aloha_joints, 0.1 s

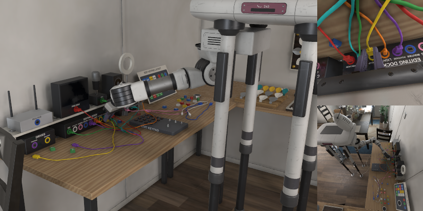R joints -50 77 103 103 -43 -63 -66, 844 -31 44, 57 -1 -82, 0 100 -1, 16. Torso joints 664. Base. Camera -345 1243 665, 53 -79 -30, -83 -56 1
[-0.869, 1.350, 1.800, 1.797, -0.748, -1.096, -1.157, 0.14, 0.664, 0.000, 0.000, 0.000]

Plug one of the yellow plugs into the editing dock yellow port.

[-0.851, 1.345, 1.792, 1.756, -0.757, -1.082, -1.137, 0.00, 0.664, 0.000, 0.000, 0.000]
